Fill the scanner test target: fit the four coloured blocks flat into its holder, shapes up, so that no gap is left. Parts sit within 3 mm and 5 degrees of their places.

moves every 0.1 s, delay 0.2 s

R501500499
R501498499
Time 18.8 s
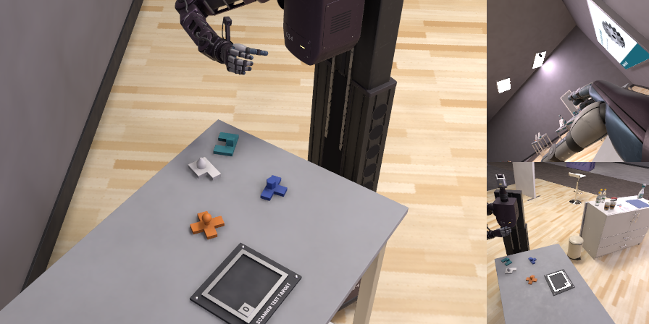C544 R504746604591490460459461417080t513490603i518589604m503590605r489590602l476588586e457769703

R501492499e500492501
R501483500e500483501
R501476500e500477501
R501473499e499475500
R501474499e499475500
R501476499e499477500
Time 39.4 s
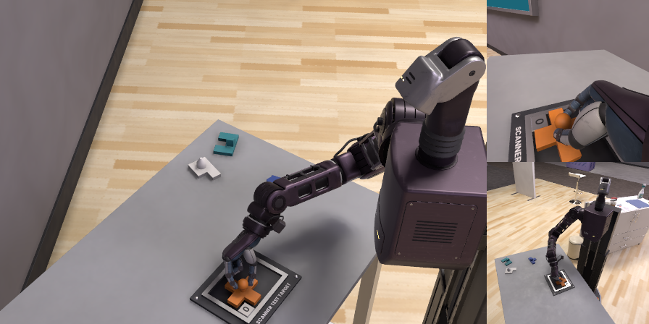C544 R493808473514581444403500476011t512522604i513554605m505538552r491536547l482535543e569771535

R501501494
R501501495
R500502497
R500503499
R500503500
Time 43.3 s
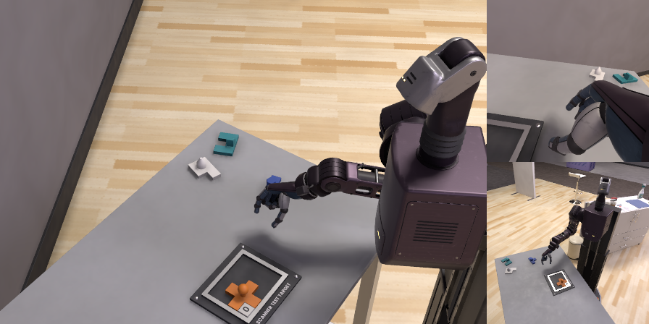C544 R509799518455582465439500579030t513510604i513569605m505536562r491534556l482533550e610774507

R508499523501520500500e502499500
R508500523501520500500e500500503
R508499523500521500500e498500505
R508499522500520499500e496501502
R508499523500520499500e494502502
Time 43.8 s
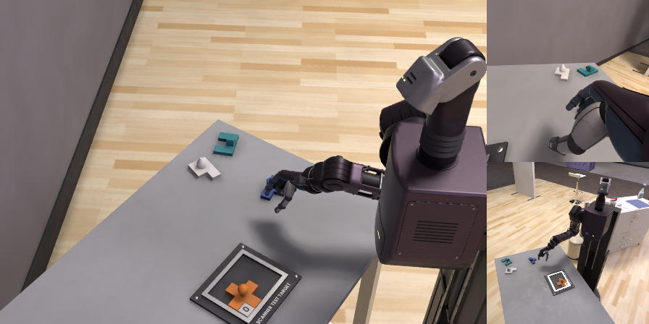C544 R513799531446582483469500595030t513510604i513569605m505536562r491534556l482533550e611774506

R507500523501520499500e492504500
R507501524501520500500e489507495
R507501525500520500500e486509490
R508502525500520500500e483510490
R507504524500519499500e483509492
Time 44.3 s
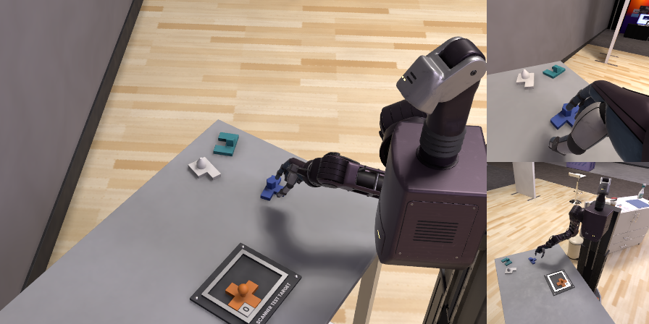C544 R518799544443582502504500600030t513510604i513569605m505536562r491534556l482533550e607776505

R505508522500516499500e484508495
R502506515501511499500
R501503507
hold
R500500499500500500500
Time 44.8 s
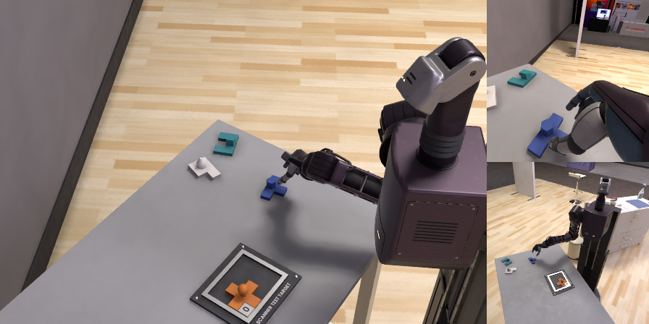C544 R521801555446583517530500595030t513510604i513569605m505536562r491534556l482533550e600779502

hold
R497502500t500505500i500495500
R492512503
R486522505t500505500i500495500
R485526505t500504500i500495500
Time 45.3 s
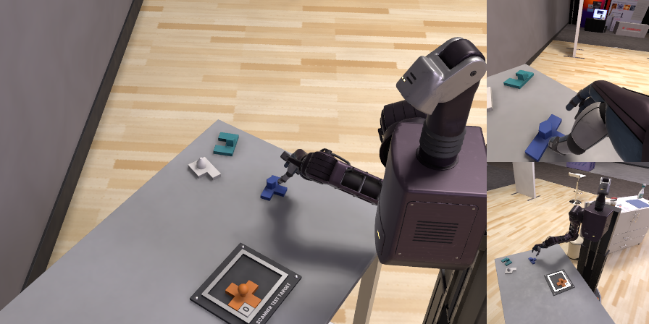C544 R520802555446583517531500595027t513512604i513567605m505536562r491534556l482533550e599780502

R486522504t500504500i500495500
R490516503i500495500
R493510502t500504500i500495500e494501504
R496505500t499504500i500495500
Rt499504500i500495500
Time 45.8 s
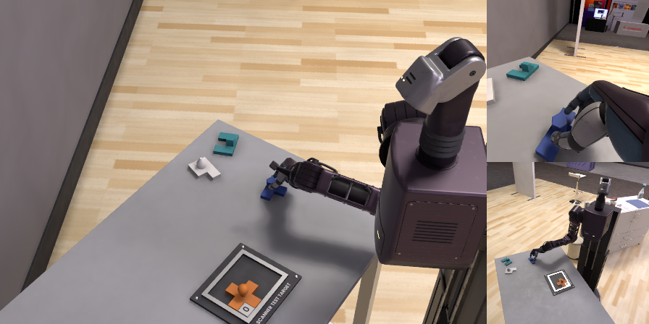C544 R514813558447583517530500595017t513518604i513559605m505536562r491534556l482533550e593781503

Rt500504500i500495500
R500500499t500504500i500494500
Rt500501500i500498500
Rt500505499i501494498m500500499r500500499l500500499
Rt501510497i502490496m500500498r500500497l501500498
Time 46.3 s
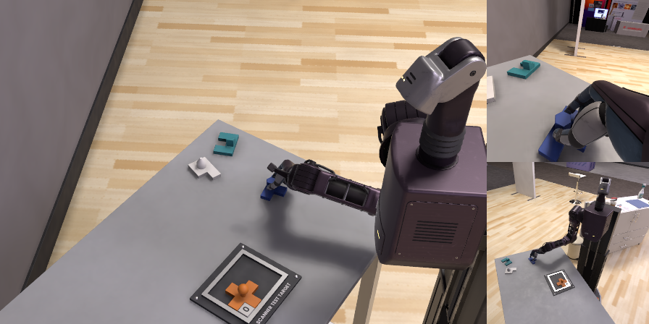C544 R514814558446583517530500595011t513522605i513554606m505536562r491534555l482533550e593781503

Rt501512497i502487496m500500497
Ri502488496l501501498
Rt501512497m500500497r500500498l501500498
Rr500500498l500500498
Rm500500497r500500498l500500498
hold
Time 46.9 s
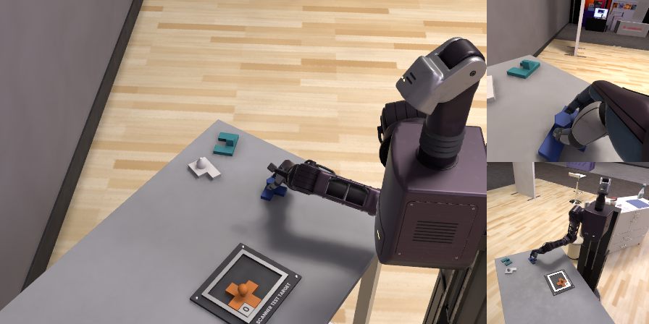C544 R514814558446583517530500595009t513522604i514553605m505537557r492534551l482533546e593781503

Rm500500497r500500498l500501498
hold
R499495497500498500500
R499488493500495500500m500501498r500501498l500501499
R499485488501490499500e515493513
R500486484501485499500e521489519
R500489482500482499500e523487520
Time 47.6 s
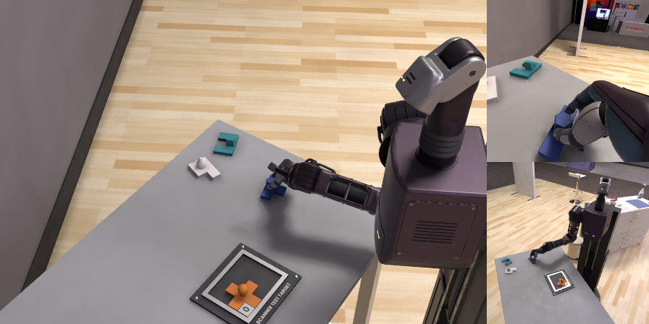C544 R513811557446583515526500597010t513522604i514553605m505537553r492534548l482534544e596780505

R499492481500480499500e522487518
R498493480501479499500e520486520
R498494481501479499500
R498495481500479499500
R498496482500480499500
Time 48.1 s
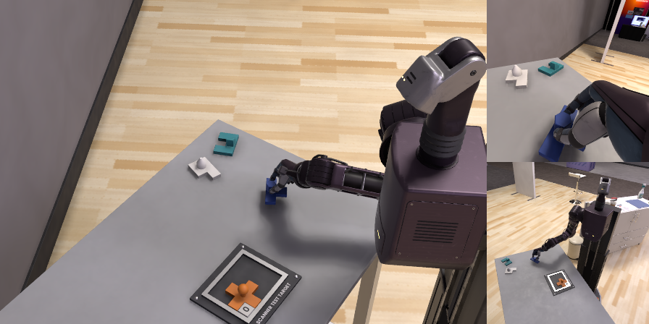C544 R513807547446584498494498600010t512522604i514553605m505538553r492535548l482535543e607774515

R498496482501480499500
R498496482501479499500
R498497482501479499500e507479529
R498497482501480500500e504479529
R498498482501480500500t503513497r500501499
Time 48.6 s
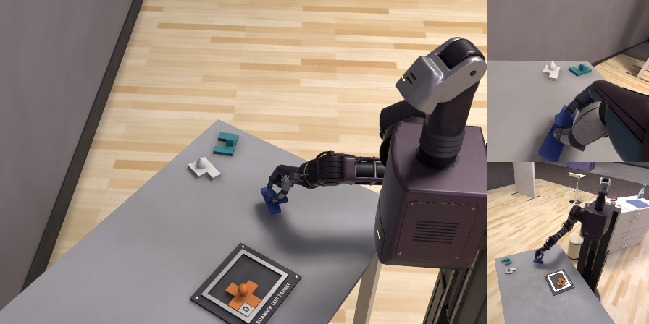C544 R512805538451585480459498591010t512522604i514553605m505538553r492535548l482535543e612765526

R498497482501480499500
R498497483501480499500
R498497482501479500500
R498498482501479500500
R497498482501480500500
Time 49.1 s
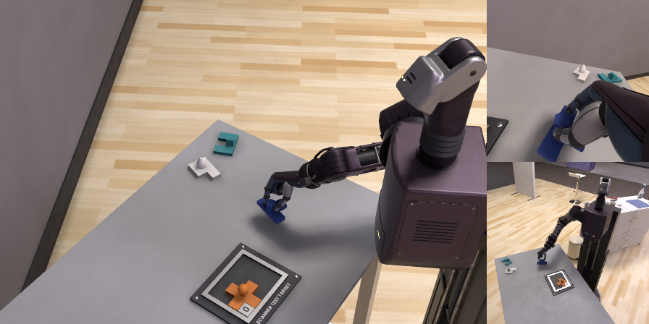C544 R512804529462586467430496571010t514523605i514553605m505538553r492536547l482535543e611755540

R497498482501480500500
R497498483501480500500
R497498482502479500500
R497498482502479500500
R497498481501479500500
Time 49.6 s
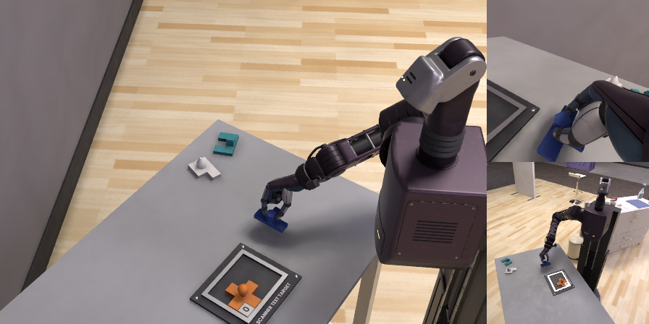C544 R511803520475587457409495542010t514523605i514553605m505538553r492536547l482535543e602745553

R498498481501480500500
R498499481501480500500
R498499481501480500500
R497498482501479500500
R497498482501479501500
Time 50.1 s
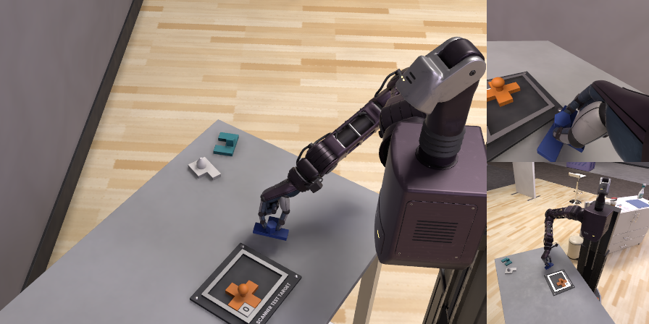C544 R511803510491588453400494508010t514523605i514553605m505538553r492536547l482535543e587737562

R497499482501480501500
R498499481501480501500
R498498481501480501500t500513496l500500499
R498498480501480501500
R498499479501479501500
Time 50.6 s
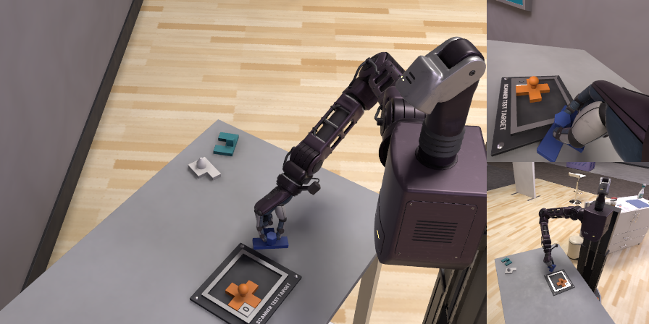C544 R510803502506589455404493473010t514523605i514553605m505538553r492536547l482535543e572732565

R499499478501479501500
R499499478500479501500
R499500478500479501500
R498500478500479501500
R498500478501479501500
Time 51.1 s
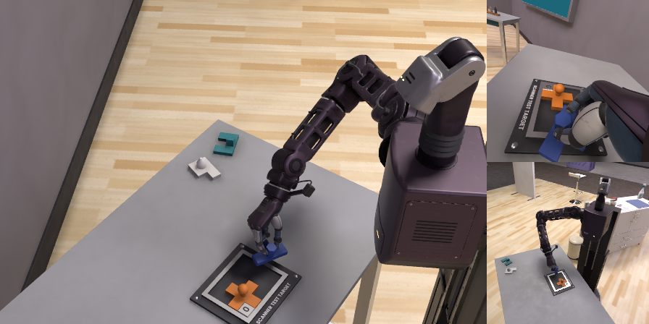C544 R510803492520590460420492441010t512523604i514553605m505538553r492536547l481535542e561736562

R498501479501481501500
R498502480500483501500t503512497
R499504483500486501500
R499505486500489501500
R500505491500493501500
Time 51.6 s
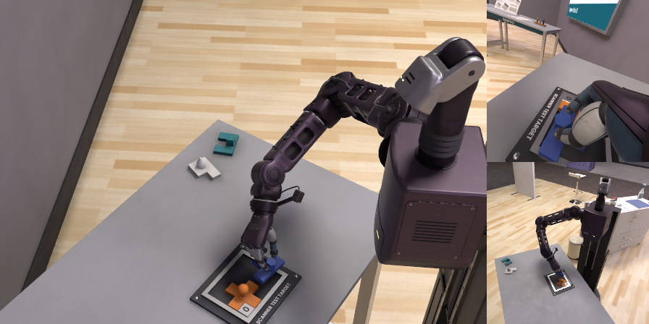C544 R509804482530590469444491418010t513523604i514553605m505538553r492536547l481535542e552743556

hold
hold
hold
hold
hold
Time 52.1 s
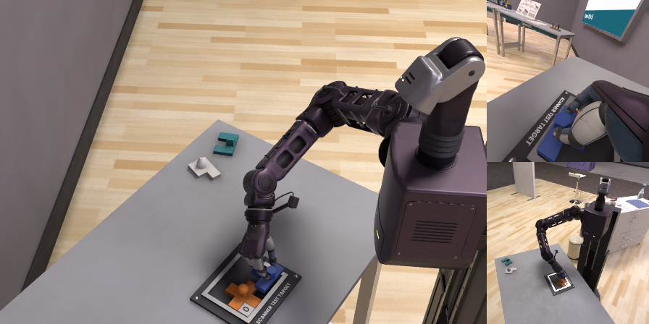C544 R509805480532590472451490413010t514523604i514553605m505538553r492536547l481535542e550745554

R499500498501500501500
R498501498501500502500
R496502498501501502500
R496504498501501502500
R498505498t500512497
R500505499
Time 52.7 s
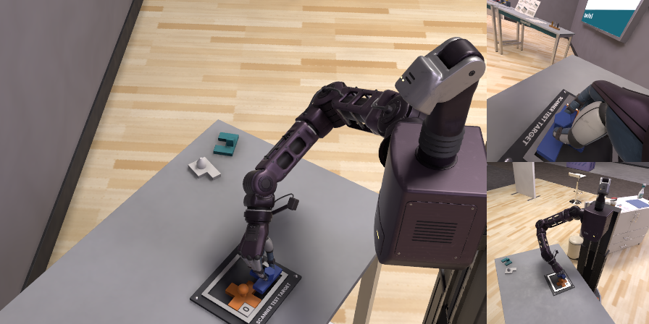C544 R507806479529592473451490414010t514523604i514553605m505538553r492536547l481535542e549746554

R501505500
R501505499e499499500
R503503499
R504502500
R503502500
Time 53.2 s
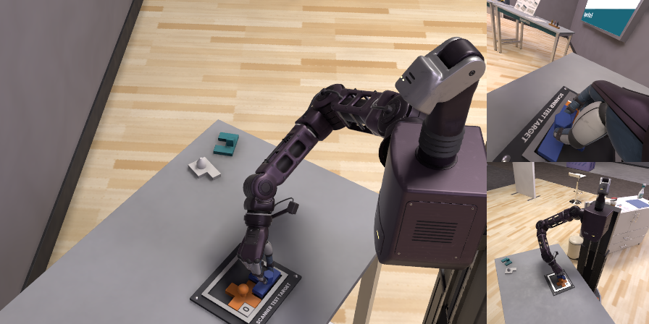C544 R508809479529592473451490414010t513523604i514553605m505538553r492536547l481535542e549746553

R501503500501500498500
R499504499501500494500
R497505499502500492500
R496505499502500491500
R497504499502500492500
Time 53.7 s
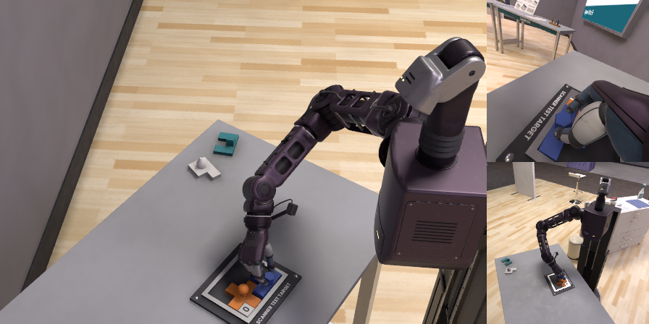C544 R508811479535590474450494414009t513524604i514554605m505538553r492536547l481535542e547747552

R499502499501500495500
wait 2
Rt501507498i500492498
Rt500502500i500498500
Rt500498500i500502500
Rt500496500i501503500
Rt500493500i501506500m500500501r500500501l500500501
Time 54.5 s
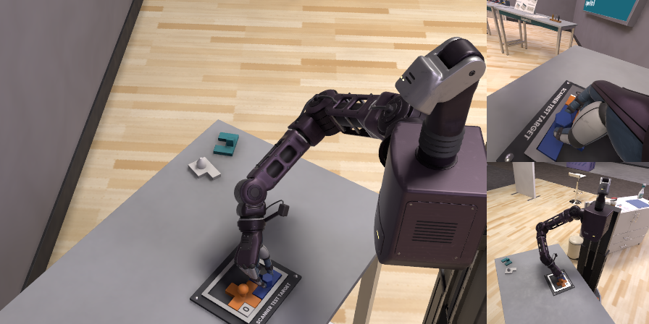C544 R507812479542587475450499414011t513523605i513556606m505538553r492536547l481535542e545748550

Rt500486500i500516499m500499505r500500503l501498502
R500500498i499513500m500498506r500499503l500499503
Rm500499506r500498505l501498504
Rm500500505r500500503l500500505
Rr500500503
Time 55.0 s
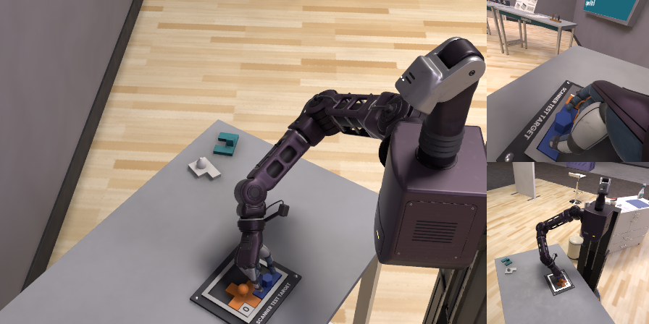C544 R507812479542587475450499413032t513509604i513571606m505536559r492534551l482533546e545748550

R499497502
R496490509501500502500r500500502
R491483519503501505500l501500501
R487481532505502508500
R484484542507503511500r500499501
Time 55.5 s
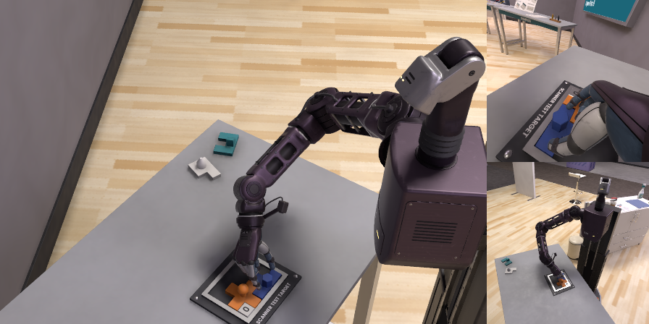C544 R505809483539589476449499414033t513508604i513571606m505536562r492535554l482533550e546745552

R483487548509504514500
R482490549510505515500
R483492549510505515500
R483493550511505515500
R484494550511504516500
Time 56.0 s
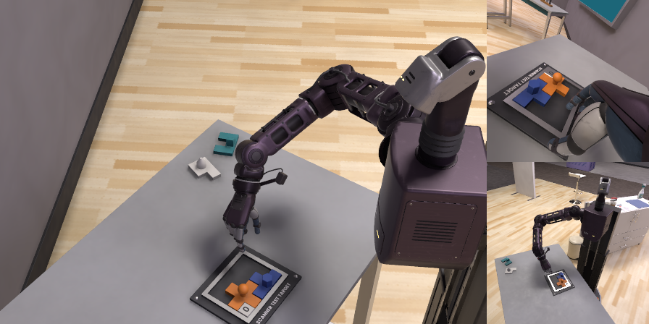C544 R496803507516598488444499417033t513508604i513571606m505536562r492534555l482533550e554735561

R484495549511504515500
R483496549512505515500
R483497547512505515500
R484497548512505515500e508488505
R484498548512505514500
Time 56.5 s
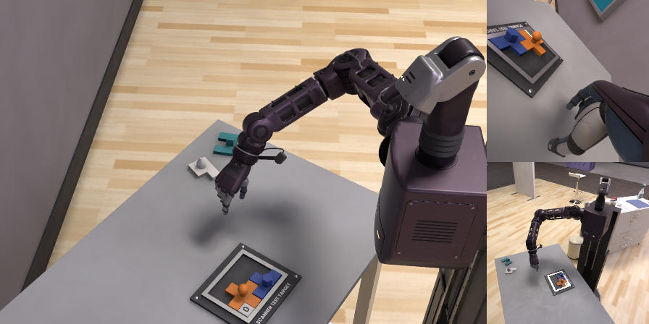C544 R487801533489599508437500422033t513508604i513571606m505536562r492534555l482533550e561728565

R483498550513505514500
R483500549513504514500
R482501550513504514500
R483503546512504512500
R485506539510504509500
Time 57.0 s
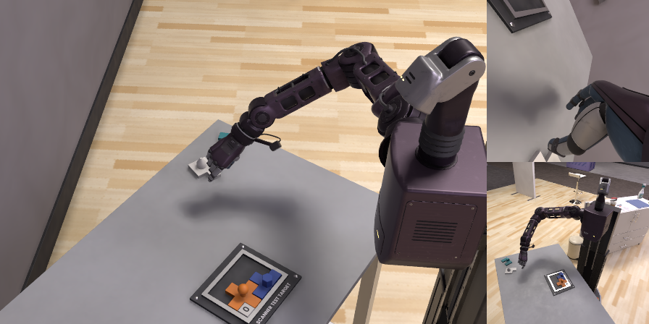C544 R477800559468590530432500427033t513508604i513571606m505536562r492534555l482533550e563727566

R488508529507503507500
R493506516
hold
hold
hold
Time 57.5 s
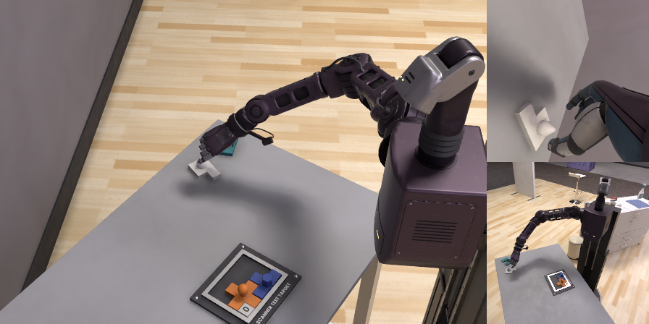C544 R472802573460583540429500430033t513507604i513571606m505536562r492534555l482533550e562732564

hold
hold
R494511503t500505500i500496500
R489522507
R487527508t500505500
R489522508t500504500i500495500
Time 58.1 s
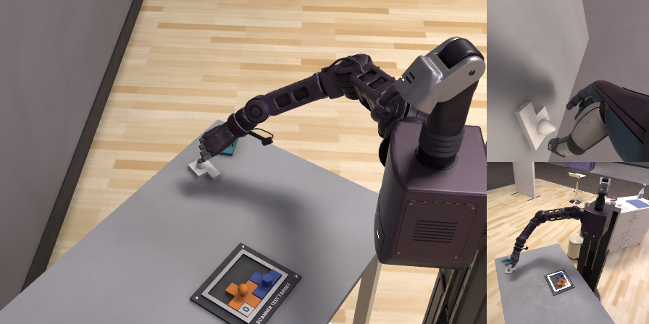C544 R471805574460583540429500430030t513510604i513569606m505536562r492534555l482533550e559737561

R493516506t500504500
R496511504t500504500i500495500
R498505502t500504500i500494500
R499501500t499504500i500494500
Rt499504500i500493500
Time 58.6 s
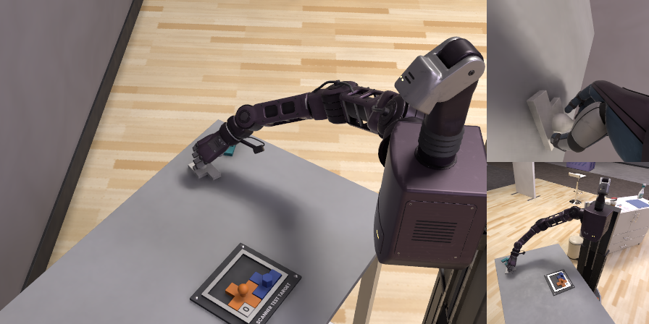C544 R466815578460583540429500430021t513516604i513563606m505536562r492534555l482533550e552746555

Rt500504500i500493500
Rt500504500i500498499
Rt500502500
Rt500504499i501492498
Rt500508498i501487497m500500498r500500498l500500498
Rt501512497i502485496m500500497
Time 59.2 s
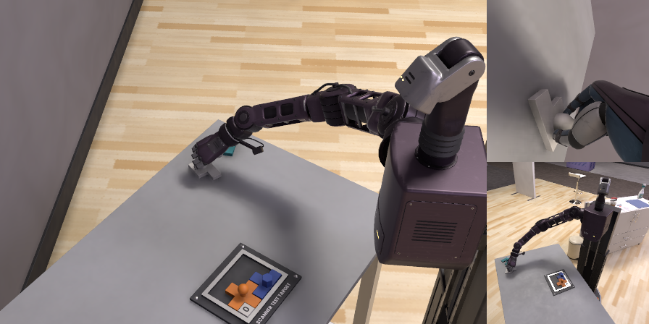C544 R466815578460583540429500430013t513520605i513557605m505536562r492534555l482533550e552746555

Rr500500497l500500498
Rt501513497i502488497m500500497l500500498
Rr500500498
Rm500500497r500500498l501500498
hold
Rm500500497r500500498l500500498
hold
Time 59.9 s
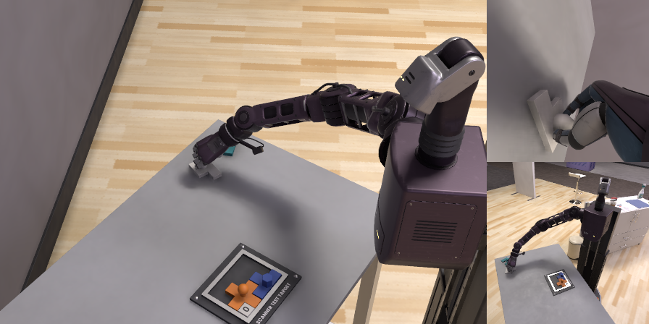C544 R466815578460583540429500430012t513520605i513554606m506536555r492533550l483533545e552746555

hold
R499490494m500501499r500501498l500501498
R499482487500499500500
R500478473498496500500
R503481460497494500500e509478513
R507485450496493499500m500501499r499501499l500501500
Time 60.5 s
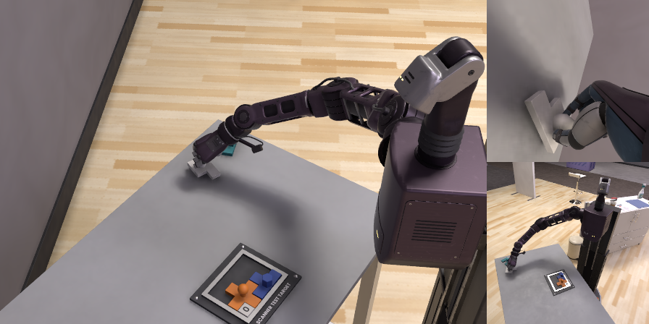C544 R466810573460583539430499429012t513520605i513554606m506537553r492534548l482534543e555742558

R511488447496494499500
R514491445496493499500
R515492445496493499500
R517494446496493499500
R519495445496493499500
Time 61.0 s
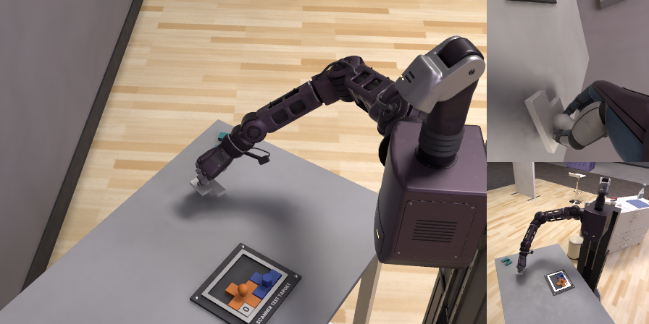C544 R471805548457585529439496421013t513520605i513554606m506538553r491535547l482535543e558732563

R521496446496493499500
R521497448496494499500
R523498448496494498500
R524499448497494498500
R525500449497494499500
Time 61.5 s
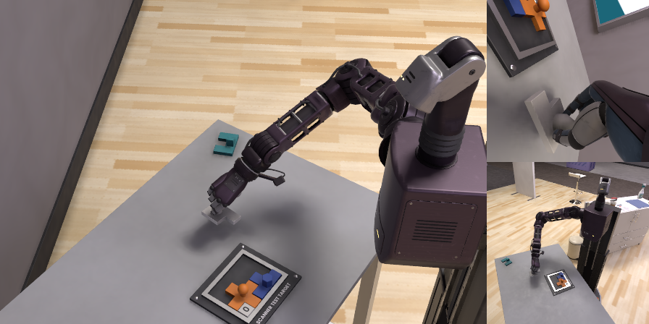C544 R481803521456588518448491415013t513520605i513554606m506538553r491535547l482535543e563737562

R525501452497495499500
R524502457498496499500
R522503462498496499500
R518505472
R513507480499498499500
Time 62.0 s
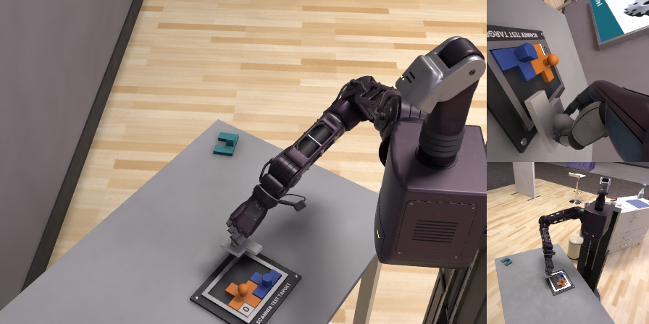C544 R492804498456589511455489411013t513520605i513554606m506538553r491535547l482535543e567746558

R507505489
hold
hold
hold
R500500498
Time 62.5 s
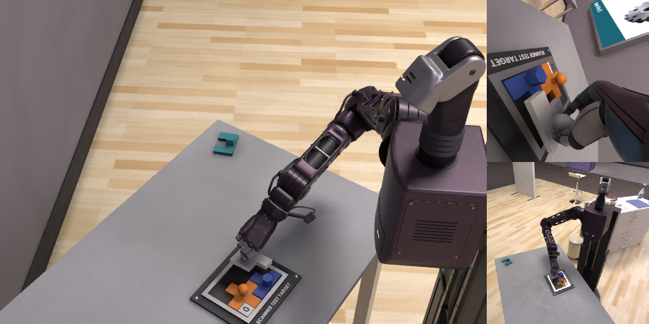C544 R496806493457590509456488411013t513520605i513554606m506538553r491535547l482535543e568750556

R500501496499499499500
R501502495
R500503495499499498500
R500504496
R500505497
R501505498
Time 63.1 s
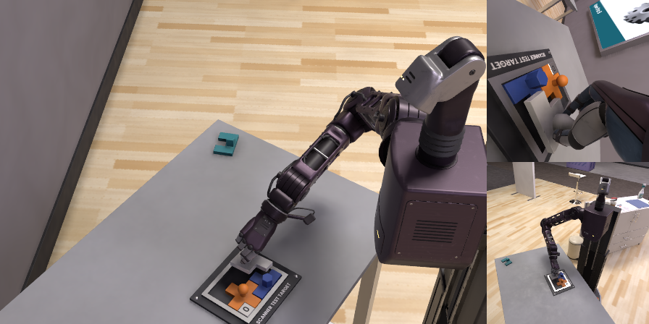C544 R496807491458591507457488410013t513520605i513554606m506538553r491535547l482535543e567751555

R500505499
R500504501
R499502503
R500502503
R500502501501500500500
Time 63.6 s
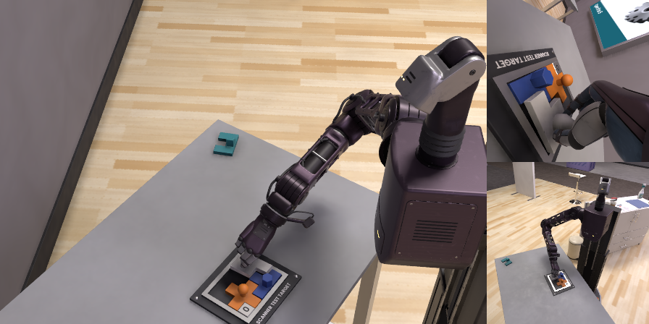C544 R496810492458591507457487410013t513520605i513554606m506538553r491535547l482535543e567751554

R501504499504500501500
R501504497507500501500
R501505496509500501500
R501505496510500502500
R501504496508500502500
